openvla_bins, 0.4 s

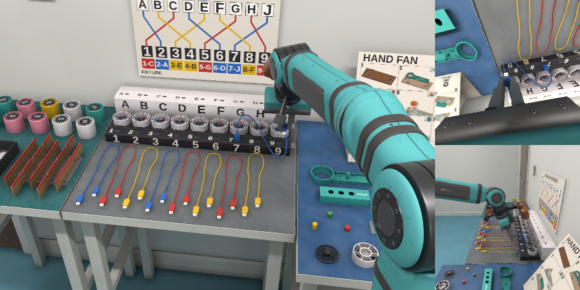R 173 -53 1196, 5 54 84, -99 -5 9, 13. Base. Camera 1607, 0 -81 -59

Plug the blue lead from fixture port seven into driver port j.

132 97 166 182 132 124 0 128 128 128
